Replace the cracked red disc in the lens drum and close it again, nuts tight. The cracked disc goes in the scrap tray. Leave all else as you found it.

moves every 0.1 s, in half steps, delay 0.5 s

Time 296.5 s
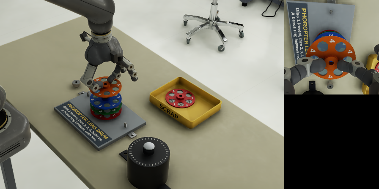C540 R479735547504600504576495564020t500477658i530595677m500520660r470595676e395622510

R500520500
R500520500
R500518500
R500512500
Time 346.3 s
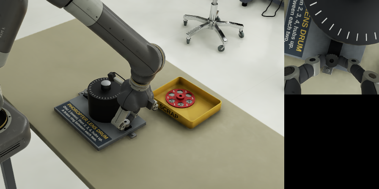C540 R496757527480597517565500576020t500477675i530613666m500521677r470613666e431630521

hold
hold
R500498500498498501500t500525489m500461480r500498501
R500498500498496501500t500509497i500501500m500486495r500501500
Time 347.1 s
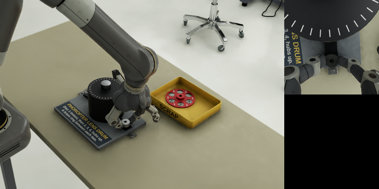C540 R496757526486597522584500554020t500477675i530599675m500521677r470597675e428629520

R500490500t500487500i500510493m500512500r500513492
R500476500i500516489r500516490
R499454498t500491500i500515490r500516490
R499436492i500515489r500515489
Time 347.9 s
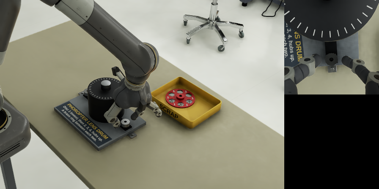C540 R496751526486597522584500555047t500464675i530613666m500534678r470612667e424628519

R493428453i500503497r500501499
R494438459
R496456471
R499474483
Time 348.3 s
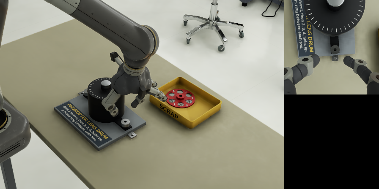C540 R495733519487597522584499555049t500463675i530623659m500535678r470623658e415625514

R501490491
hold
R500500500
hold
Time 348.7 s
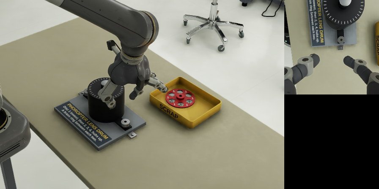C540 R494719511487597522584499555050t500463675i530622659m500535678r470624657e410623511

hold
hold
hold
hold
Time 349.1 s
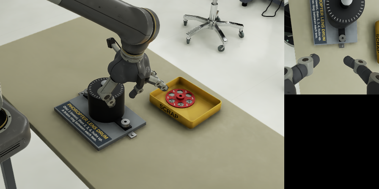C540 R494718509486597522584500555050t500463675i530622659m500535678r470624657e410623511

hold
hold
hold
hold
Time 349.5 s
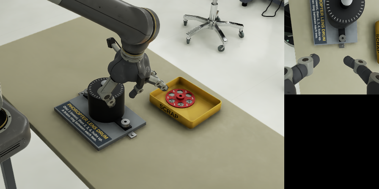C540 R494718509486597522584500555050t500463675i530622659m500535678r470624657e410623511

hold
hold
hold
hold
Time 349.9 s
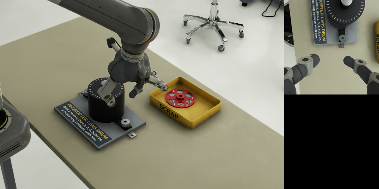C540 R494718510486597522584500555050t500463675i530622659m500535678r470624657e410623511

done
